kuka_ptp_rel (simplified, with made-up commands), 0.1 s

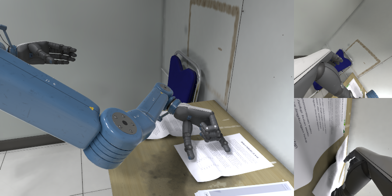R joints 37 42 -49 76 -8 -102 37, 699 -644 775, -50 -68 -53, 81 -59 0, 84, tips 21 -5 176, 22 138 178, 9 62 105, -14 57 93, -30 56 85. L joints -2 23 -15 133 29 -43 83, 623 50 1024, 31 -93 -19, -94 -32 6, 136, tips 21 15 175, 30 -148 177, 6 -149 178, -18 -150 173, -40 -147 146. Torso joints 392. Camera -53 -932 1380, 71 54 -45, 60 -80 0

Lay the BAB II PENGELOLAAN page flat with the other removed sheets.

R: PTP_REL {A1 -0.13, A2 -0.17, A3 -0.02, A4 -0.38, A5 -0.11, A6 0.29, A7 0.19}
